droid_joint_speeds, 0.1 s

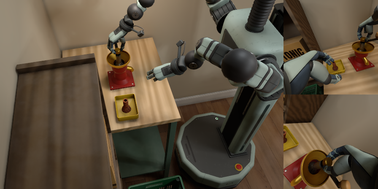R joints 149 17 12 105 14 -7 -17, 568 -210 1006, 0 1 -100, 99 11 0, 21, tips 12 24 104, 20 57 106, 5 57 105, -8 34 49. L joints 136 19 65 135 54 24 49, 433 -10 1024, 14 -55 -82, -97 -23 -1, 42, tips 13 -12 104, 20 -66 105, 5 -66 105, -9 -34 55. Torso joints 701. Base. Camera 623 716 1833, -11 -61 -78, -98 20 -2

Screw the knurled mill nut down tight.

[-0.18, -0.73, 0.34, -0.25, 1.26, -0.36, 2.17, 0.93, 0.006, -0.024, 0.012, 0.001, 0.014, -0.003, 0.001, 0.013, 0.003, 0.000, 0.000, 0.000, 0.00, -0.01, 0.00, -0.01, 0.00, 0.00, 0.00, 0.48, 0.000, 0.000, 0.000, 0.000, 0.000, 0.000, 0.000, 0.000, 0.000, 0.000, 0.000, 0.000, 0.000, 0.000, 0.000, 0.00]
